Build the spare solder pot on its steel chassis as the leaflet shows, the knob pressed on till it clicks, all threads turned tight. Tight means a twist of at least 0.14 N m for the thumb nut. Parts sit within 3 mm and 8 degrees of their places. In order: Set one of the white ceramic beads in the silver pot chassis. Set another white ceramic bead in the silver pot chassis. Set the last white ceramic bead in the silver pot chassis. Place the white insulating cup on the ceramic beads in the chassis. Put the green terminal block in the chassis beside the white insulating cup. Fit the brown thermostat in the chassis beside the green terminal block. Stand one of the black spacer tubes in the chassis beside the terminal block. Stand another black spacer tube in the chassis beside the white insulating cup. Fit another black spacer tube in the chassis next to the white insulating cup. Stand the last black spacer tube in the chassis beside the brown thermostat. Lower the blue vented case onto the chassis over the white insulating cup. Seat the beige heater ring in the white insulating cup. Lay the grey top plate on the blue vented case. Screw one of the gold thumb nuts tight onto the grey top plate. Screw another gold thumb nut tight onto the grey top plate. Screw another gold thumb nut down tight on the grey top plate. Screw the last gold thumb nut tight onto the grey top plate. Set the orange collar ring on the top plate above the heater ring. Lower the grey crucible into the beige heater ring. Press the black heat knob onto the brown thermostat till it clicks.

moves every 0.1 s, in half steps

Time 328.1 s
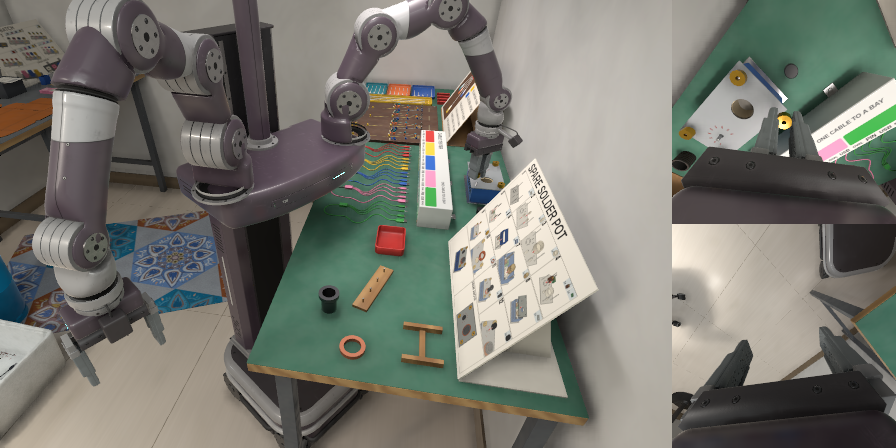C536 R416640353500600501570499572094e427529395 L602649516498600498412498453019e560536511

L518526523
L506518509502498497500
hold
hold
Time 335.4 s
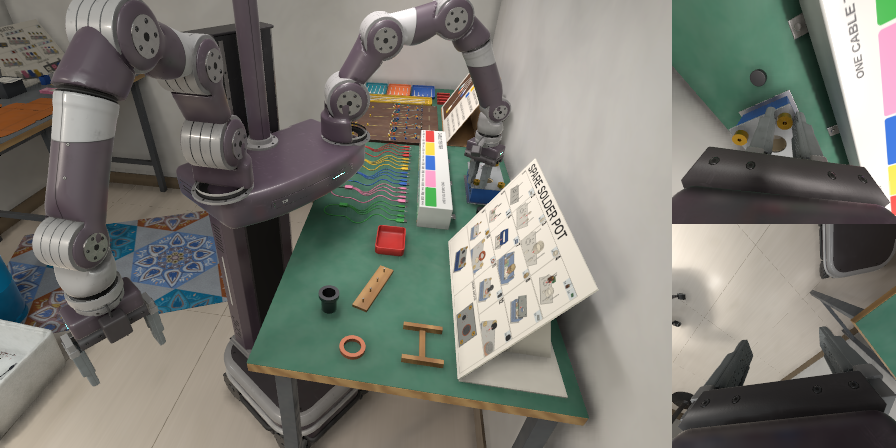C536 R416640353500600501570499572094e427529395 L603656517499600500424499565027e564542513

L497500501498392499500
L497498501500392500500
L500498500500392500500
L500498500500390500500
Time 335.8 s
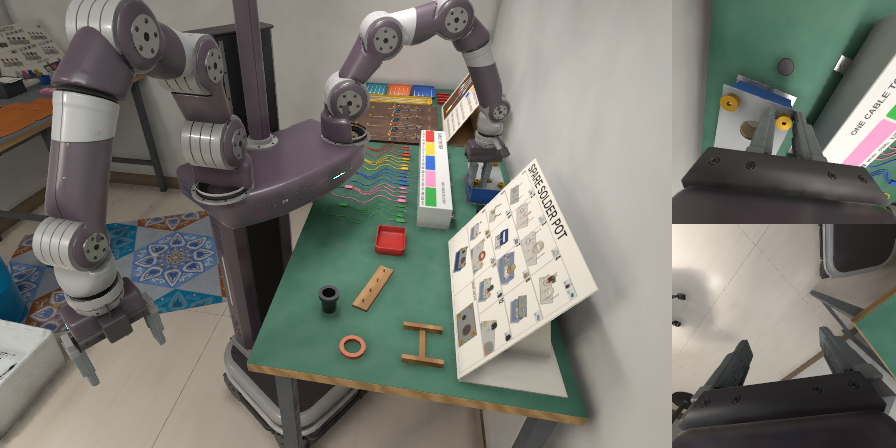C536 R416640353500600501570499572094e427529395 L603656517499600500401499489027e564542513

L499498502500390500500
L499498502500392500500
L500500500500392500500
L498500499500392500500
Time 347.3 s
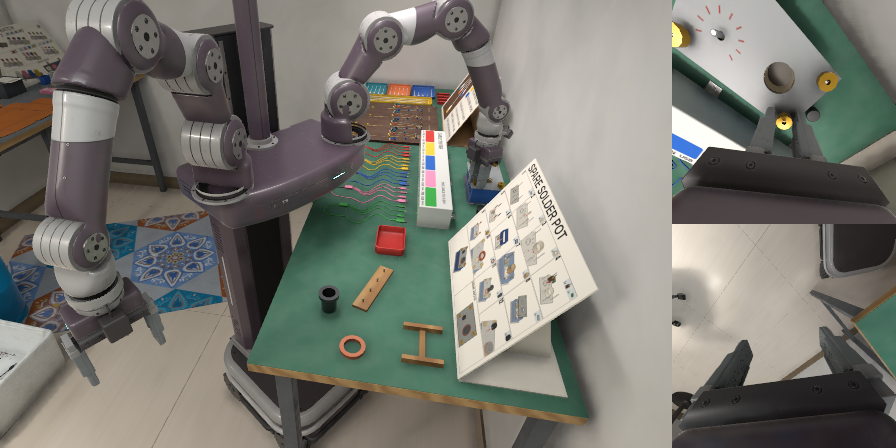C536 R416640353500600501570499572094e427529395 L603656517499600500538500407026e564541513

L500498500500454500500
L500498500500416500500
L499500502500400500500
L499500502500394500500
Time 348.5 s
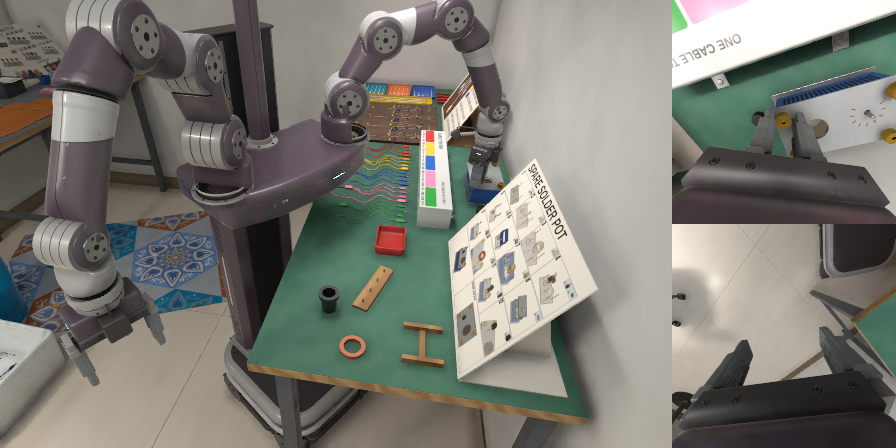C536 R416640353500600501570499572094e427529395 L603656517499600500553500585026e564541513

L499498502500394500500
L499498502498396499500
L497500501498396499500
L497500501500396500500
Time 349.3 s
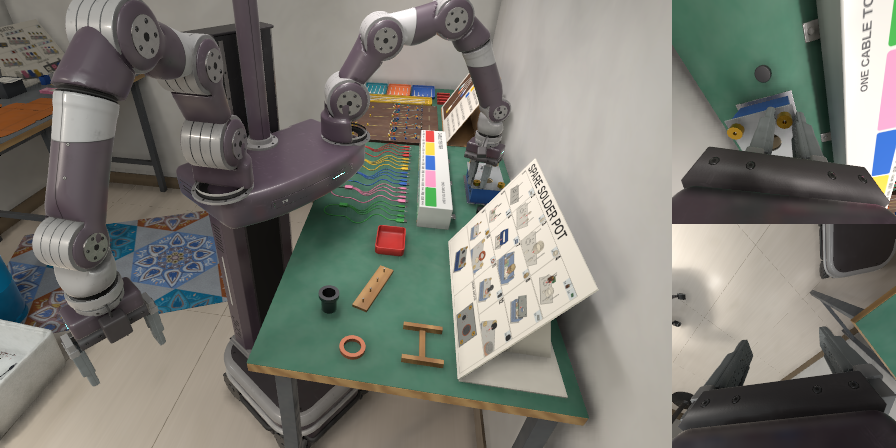C536 R416640353500600501570499572094e427529395 L603656517499600500414499551026e564542513

L499498502500396500500
L497500501498396499500
L498500499498396499500
L499498502500394500500
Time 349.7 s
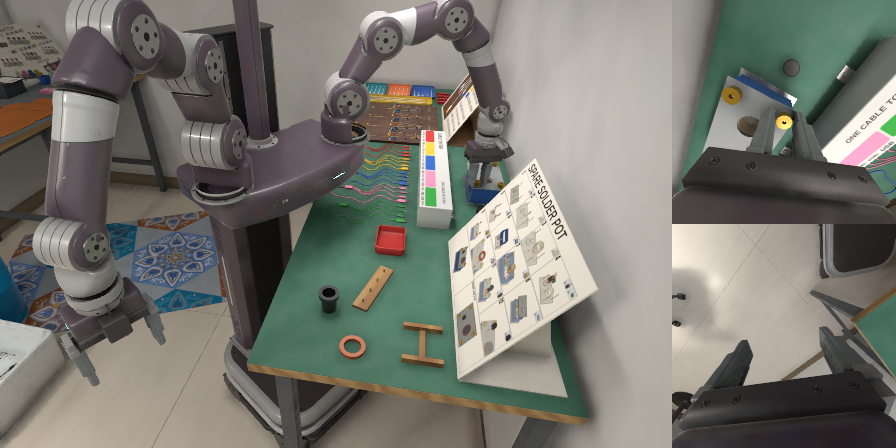C536 R416640353500600501570499572094e427529395 L603656517499600499403499475026e564542513

L499498502500396500500
L500498500500404500500
L500498500500440500500
L499500502500478500500
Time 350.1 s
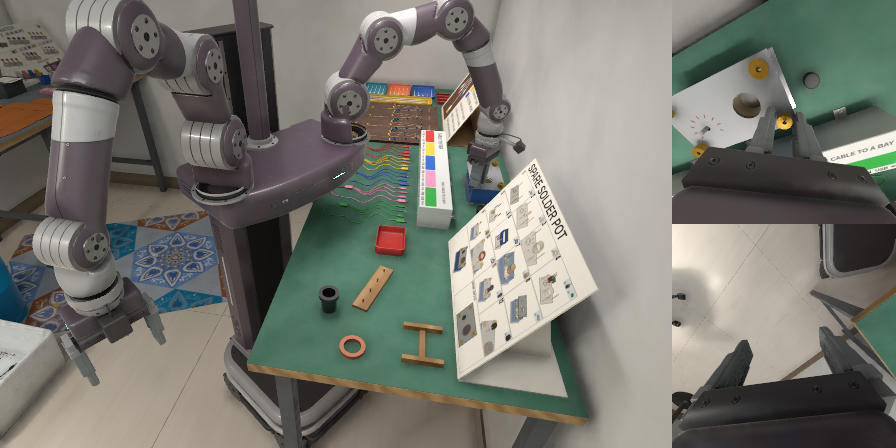C536 R416640353500600501570499572094e427529395 L603656517499600499432499427026e564542513

L497500501
L497498501500500500473
hold
hold
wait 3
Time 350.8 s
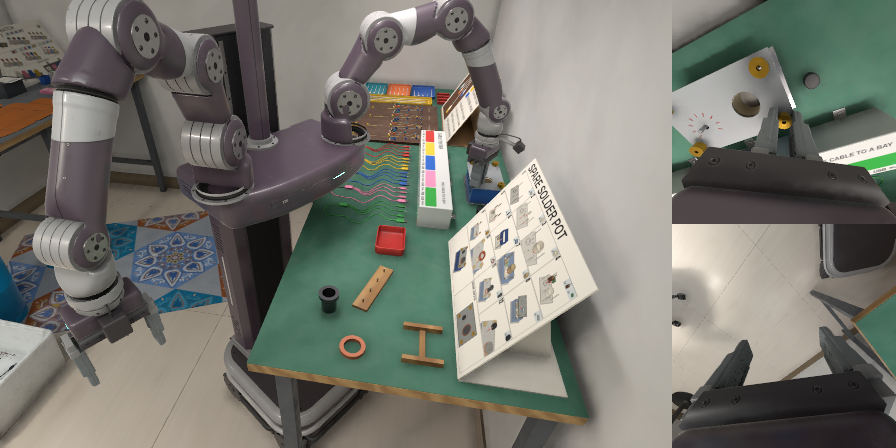C536 R416640353500600501570499572094e427529395 L603656517499600499432499426020e564542513

L500498500500546500500
L500498500500590500500
L500498500500604500500
L499498502500606500500
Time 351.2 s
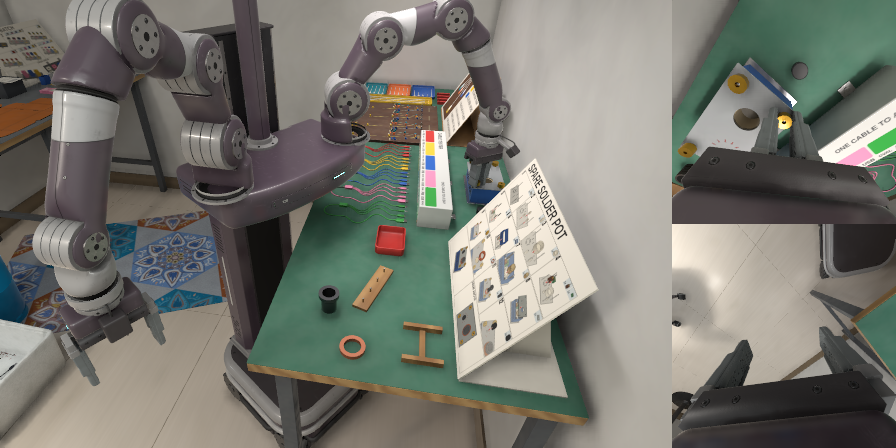C536 R416640353500600501570499572094e427529395 L603656517499600500404499471020e564542513

L499498502500606500500
L499498502498608499500
L499498502498608499500
L499498502500606500500
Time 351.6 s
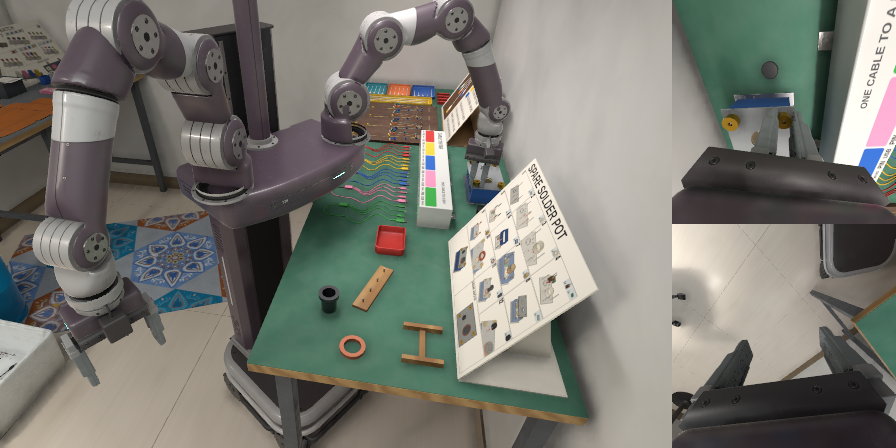C536 R416640353500600501570499572094e427529395 L603656517499600499413499549020e564542513

L499498502500606500500
L499498502500606500500
L499498502501606498500
L499498502501608498500
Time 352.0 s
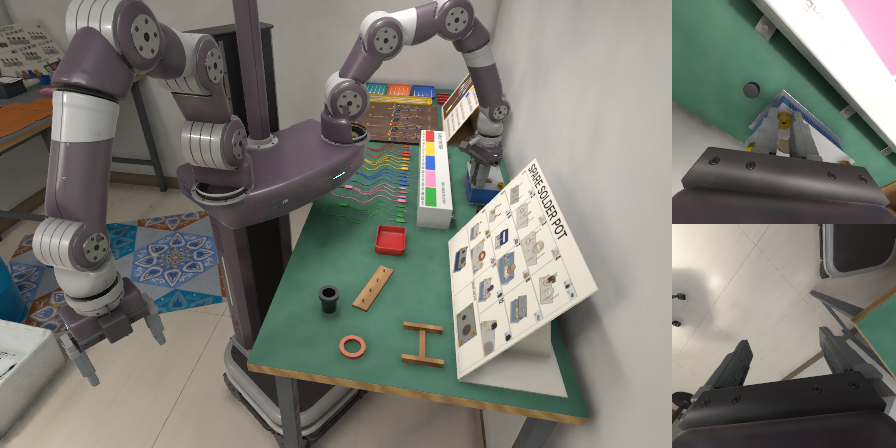C536 R416640353500600501570499572094e427529395 L603657517499600500474500597020e564541513

L499498502500606500500
L499498502500606500500
L499498502500606500500
L499498502500606500500
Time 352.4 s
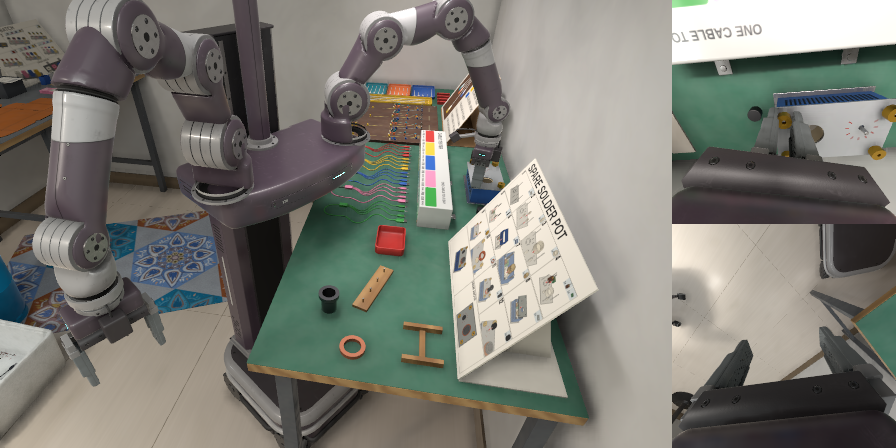C536 R416640353500600501570499572094e427529395 L603657517500600500552500586020e564541513

L499498502500608500500
L499498502500606500500
L499498502500606500500
L500498500500606500500
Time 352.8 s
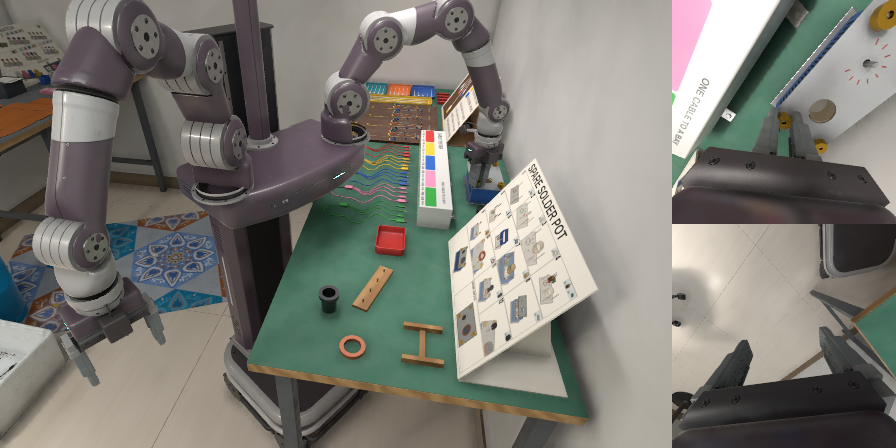C536 R416640353500600501570499572094e427529395 L603657517499600499597501523019e564542513

L500498500500608500500
L500498500498602499500
L499498502499564497500
L499498502501524498500
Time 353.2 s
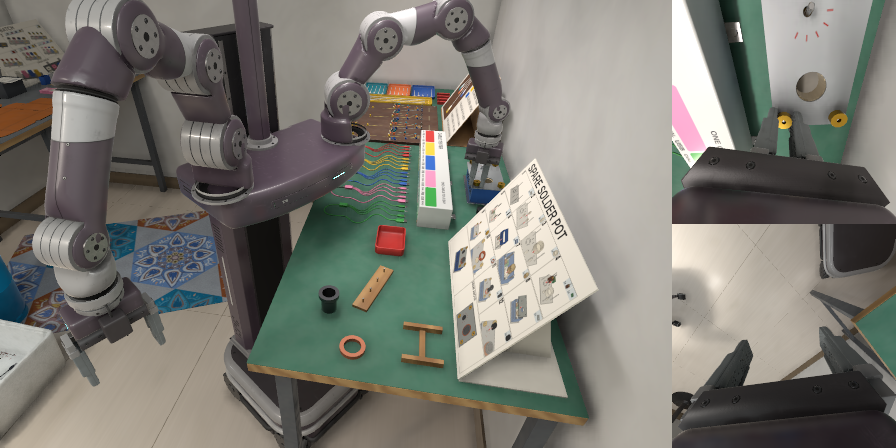C536 R416640353500600501570499572094e427529395 L603657517499600499591500458020e564541513

hold
hold
L500498500500544500500
L500498500500580500500
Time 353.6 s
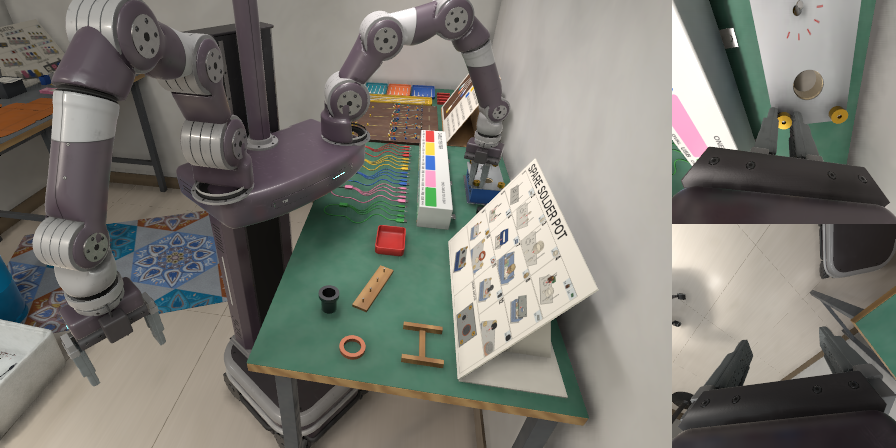C536 R416640353500600501570499572094e427529395 L603657517499600500584500445020e564542513

L500498500498558499500
L500498500498520499500
hold
L499498502500500500500
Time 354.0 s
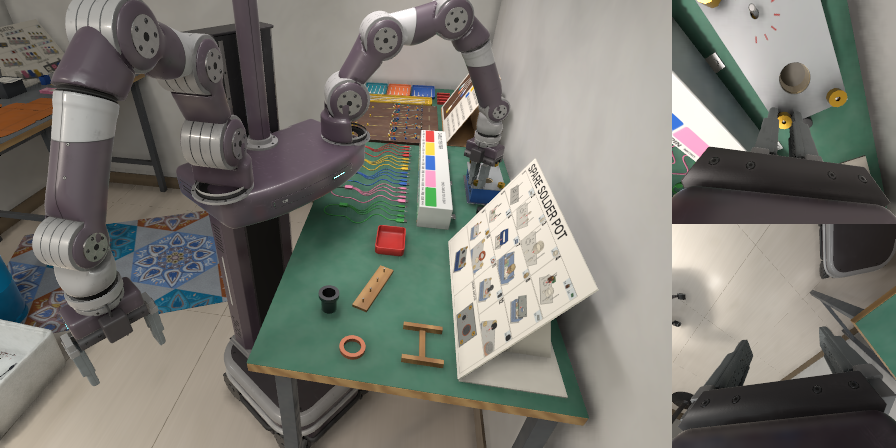C536 R416640353500600501570499572094e427529395 L603656517499600499567500426019e564542513

L499498502500500500510
L499498502500500500509
hold
hold
hold
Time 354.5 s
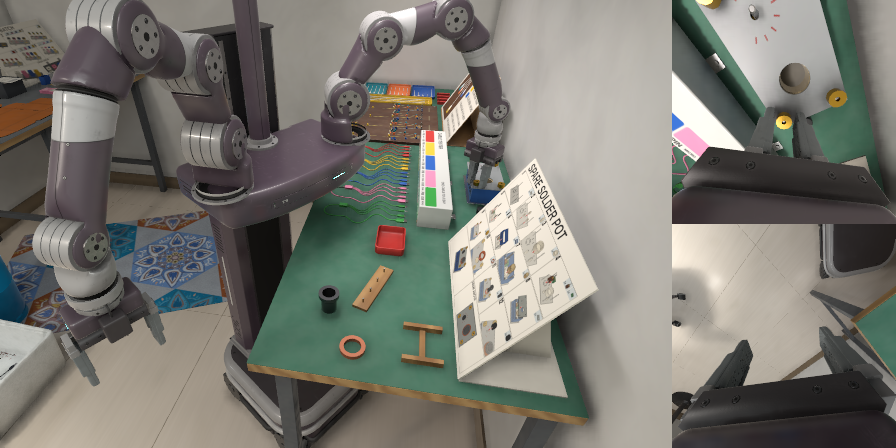C536 R416640353500600501570499572094e427529395 L603656517499600499567500425028e564541513

hold
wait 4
L499480502
L495458497500500500503
L483446478
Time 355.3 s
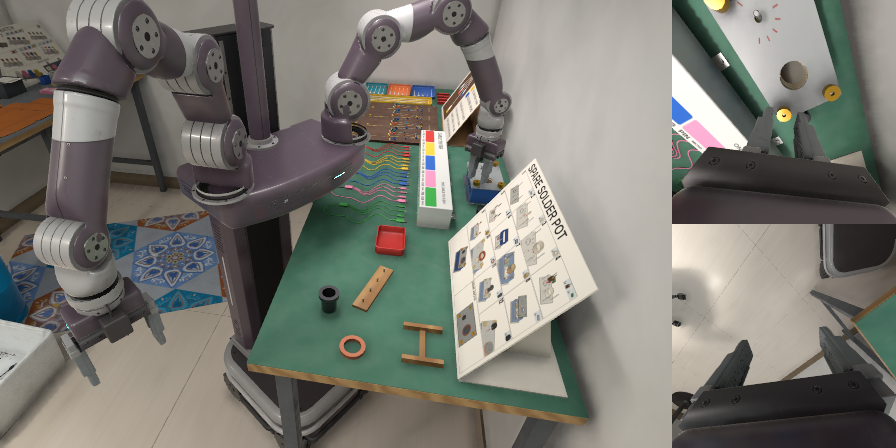C536 R416640353500600501570500572094e427529395 L603651516499600499567500426031e562538513

L467446455500498500500
L452464434500496500500
L442488420499496502505
L439500414499496502500
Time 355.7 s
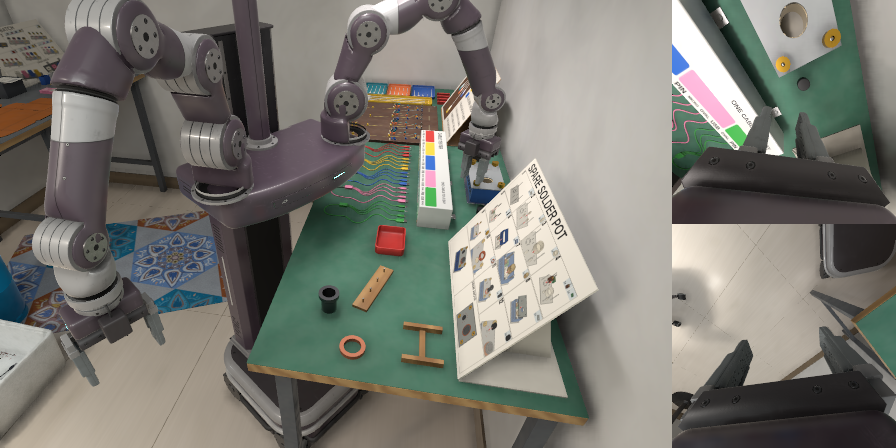C536 R416640353500600501570499572094e427529395 L592645501500600500568500427036e554530505

L439502414499494502503
L439502414
L437502413497496501504
L437500413497496501500
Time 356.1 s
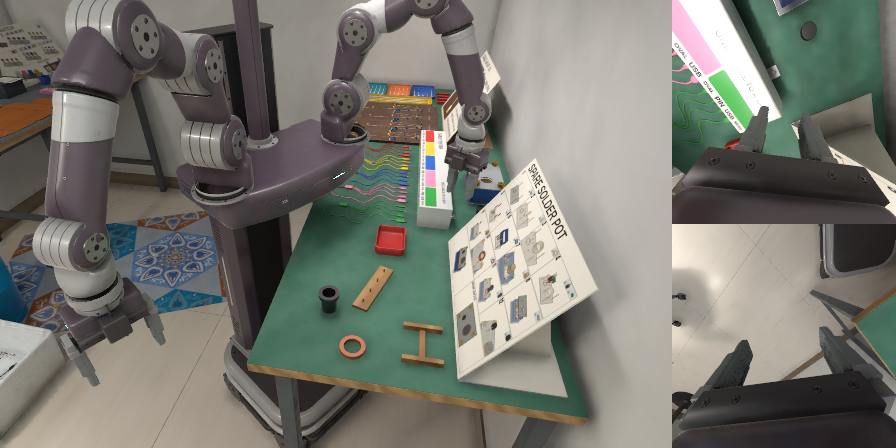C536 R416640353500600501570500572094e428529395 L579645483500600500571500430043e547527495

L437500413497496501503
L437502413499496502500
L437502413499494502503
L438502415496494502500
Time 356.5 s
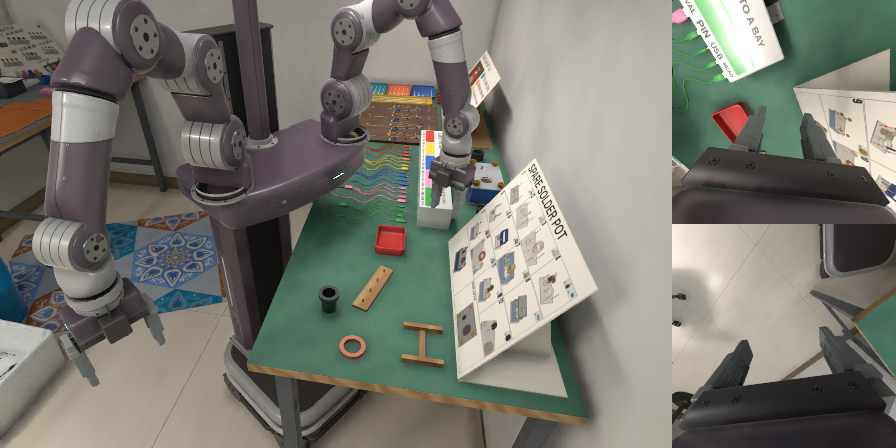C536 R416640352500600501570499572094e428529395 L565645464500600501574500432049e540526484

L438500415496496502503
L437500413496496502500
L437500413497496501503
L437500413499496502500
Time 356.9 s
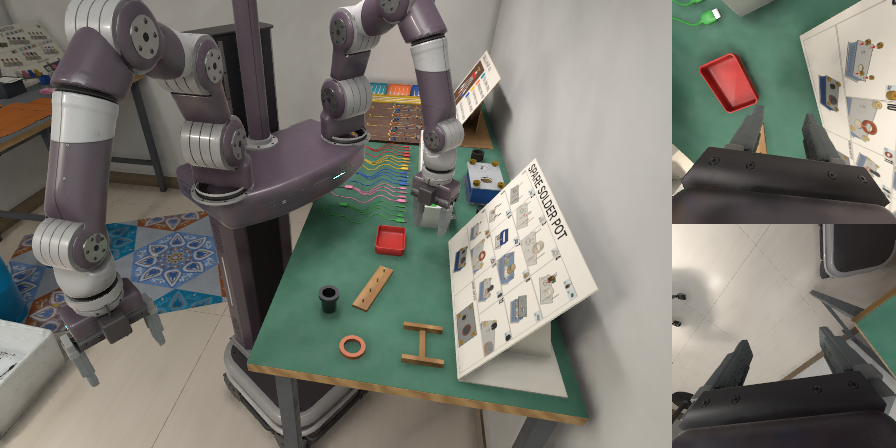C536 R416640352500600501570499572094e428529395 L552645445501600501576500435055e532527473

L437500413498496503504
L438502415496496502500
L438502415496494502503
L438500415498494503500
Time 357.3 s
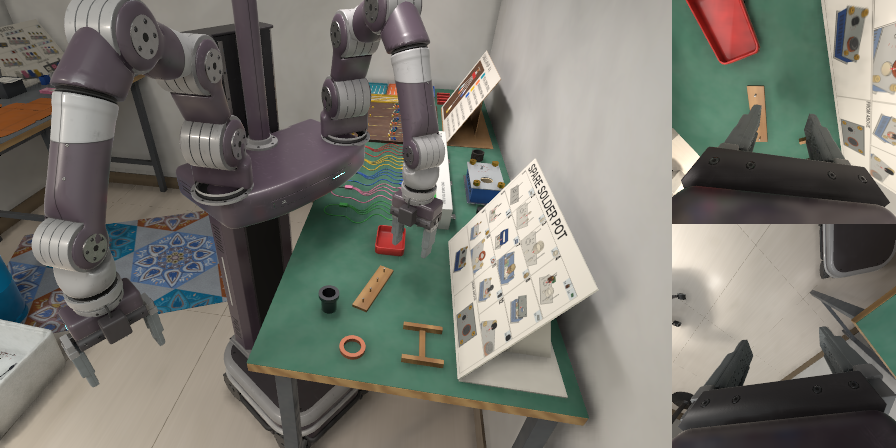C536 R416640352500600501570499572094e428529395 L539646427500600501578500438062e525529463

L439500414499496502503
L439500414497496501500
L438500415497496501503
L438500415498496503500
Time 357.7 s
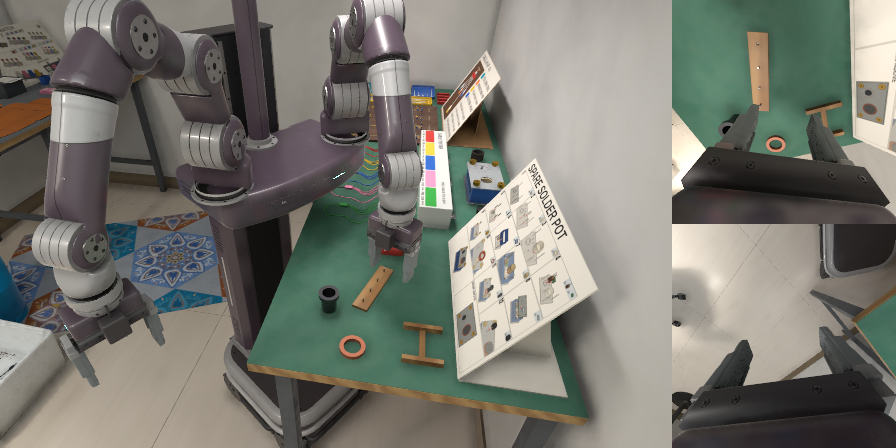C536 R416640352500600501570499572094e428529395 L525646408501600501580500440068e517534453

L437500413498496503503
L439500414497494501500
L439504417497494501503
L442520423499496502500
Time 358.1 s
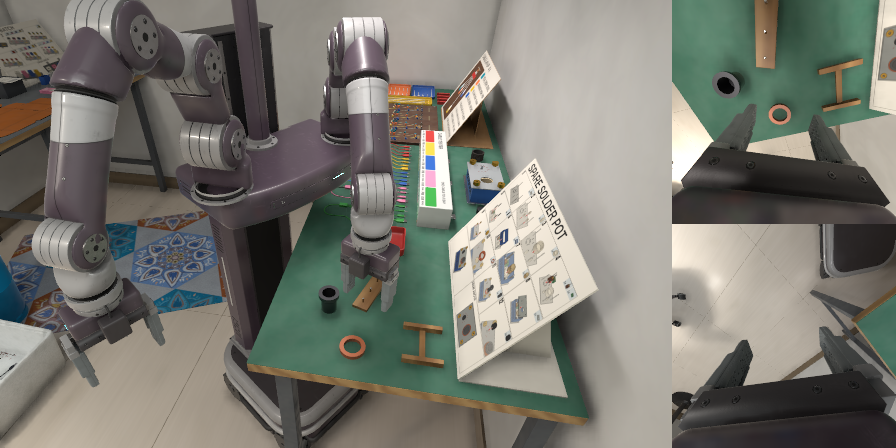C536 R416640352500600501570499572094e428529395 L512647390500600501582500443074e510543443

L450538433499498502500
L469564459497498501500
L488580485
L497568498
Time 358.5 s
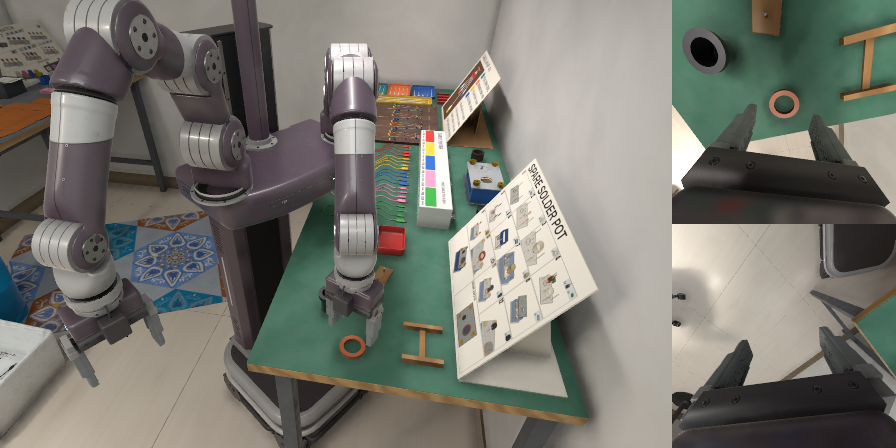C536 R416641352500600501570499572094e428529395 L507661382500600502583501444074e506557435

L499544502
L501522503
hold
hold
hold
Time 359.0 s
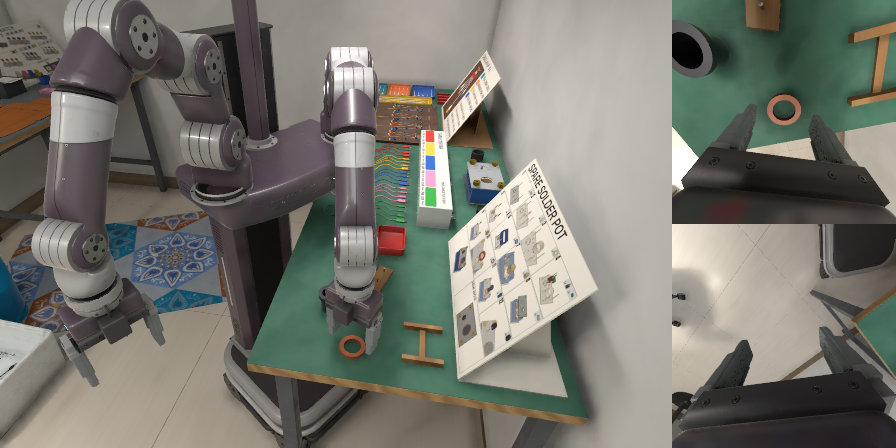C536 R416640352500600501570499572094e428529395 L507665382500600500583500444074e506561434

hold
hold
hold
L502498504
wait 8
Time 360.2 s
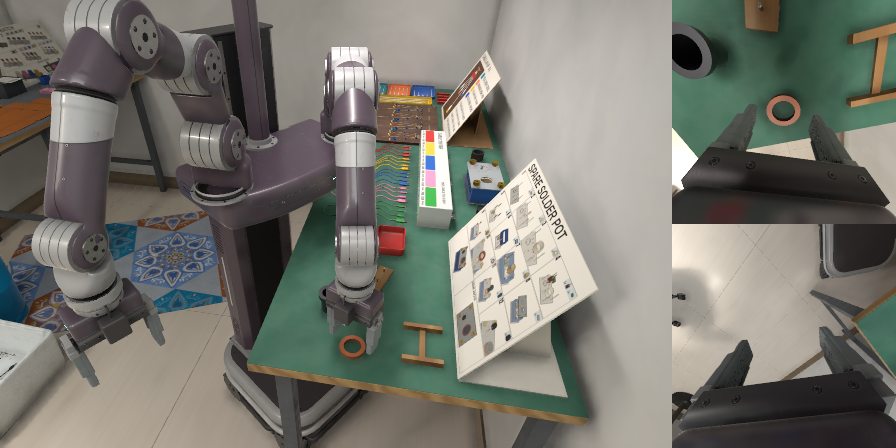C536 R416640352500600501570499572094e428529395 L507665382500600500583500444074e507560434

L498514503
L498528503
L499530502
L502524501
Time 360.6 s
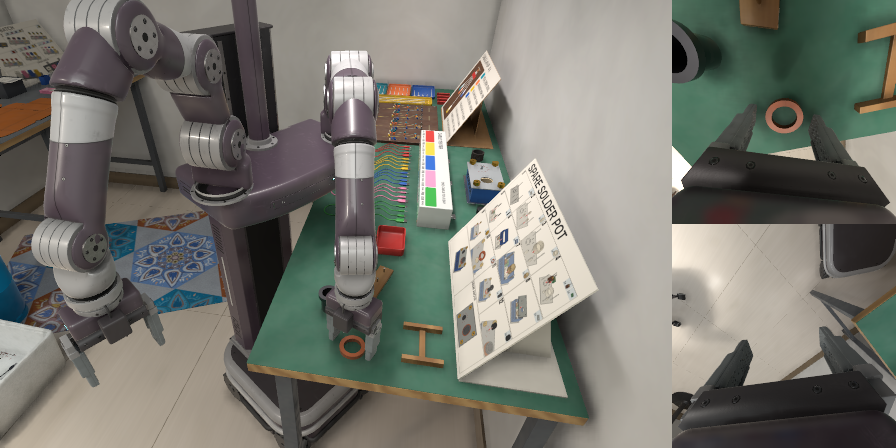C536 R416641352500600501570499572094e428529395 L507671382500600501583500444074e506564433

L501514503
hold
hold
hold
L499498502500500500497
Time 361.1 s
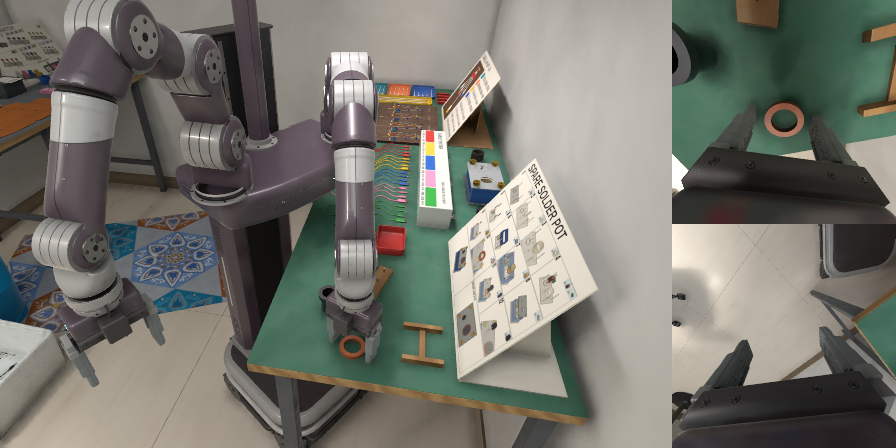C536 R416640352500600501570499572094e428529395 L507672383500600500583500444074e506566432

hold
L501498503500500500497
hold
L501498503500500500497
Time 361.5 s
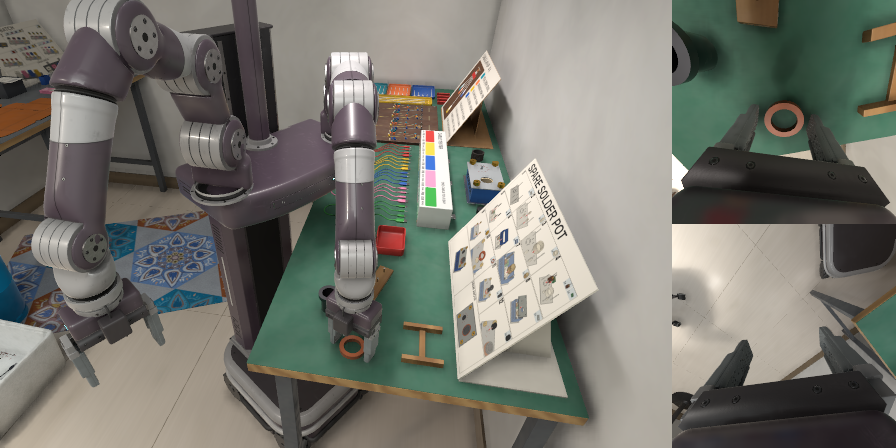C536 R416640352500600501570499572094e428529395 L507672382500600501583500444068e506566432

hold
L499498502500500500497
hold
L501498503500500500497
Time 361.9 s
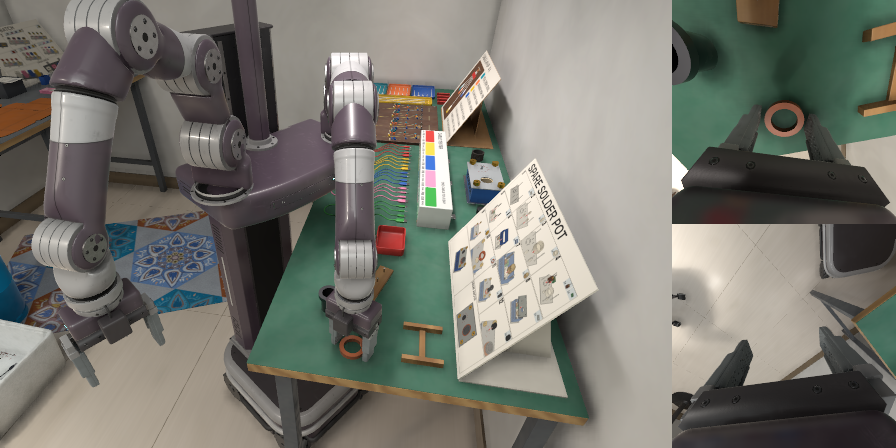C536 R416640352500600501570499572094e428529395 L507672382500600501583501444062e506566432

hold
L501498503500500500497
hold
L499498502497500501497
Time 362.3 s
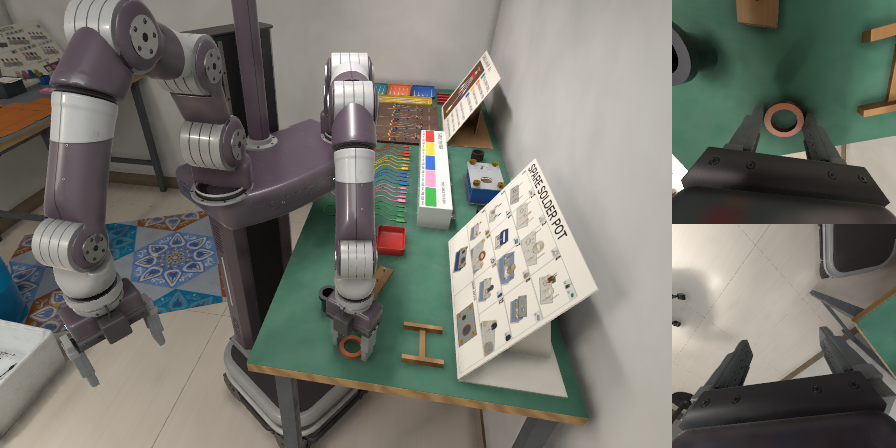C536 R416640352500600501570499572094e428529395 L507672382500600501583501444056e506566432

hold
L501498503500500500497
hold
L501498503500500500497
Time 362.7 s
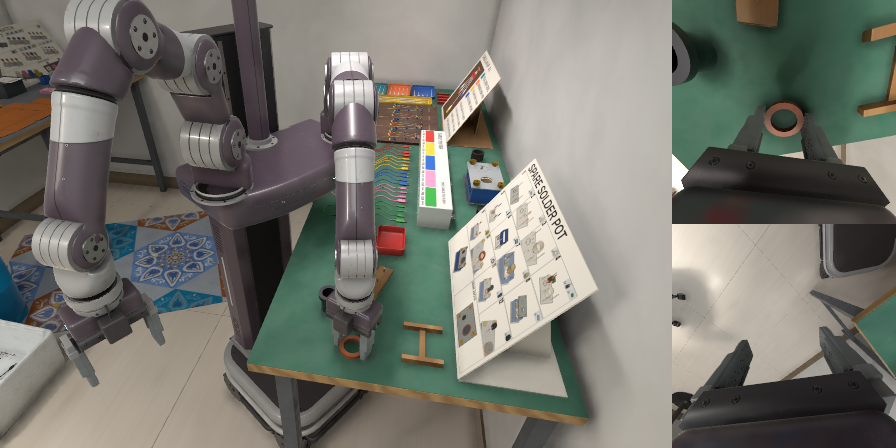C536 R416640352500600501570499572094e428529395 L507672382500600500583500444050e507566432

hold
L501498503500500500497
L499500502
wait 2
L501480503
L501456503
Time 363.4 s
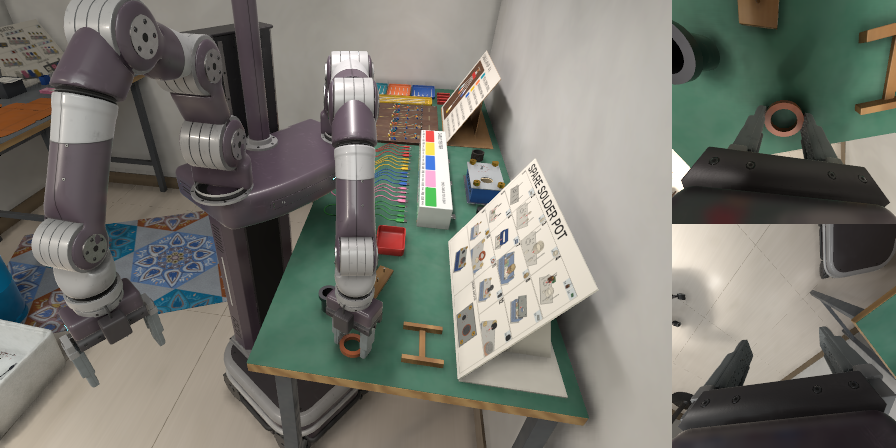C536 R416641352500600501570499572094e428529395 L507670382500600501583500444050e507565432

L499426502
L501408506
L513406520
L528420542
